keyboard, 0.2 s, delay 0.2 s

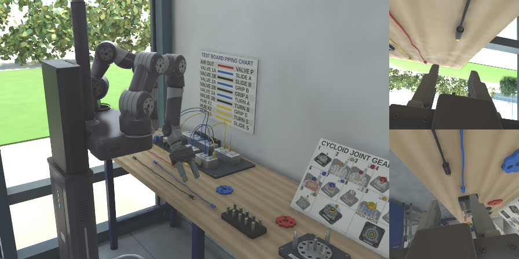R -11 685 1444, 38 76 -53, 82 -2 57, 49. L -303 686 1843, -45 64 62, -81 -1 -59, 49. Base. Camera 1517, 0 31 95, 100 -1 0

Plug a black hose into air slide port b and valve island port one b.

R> r1
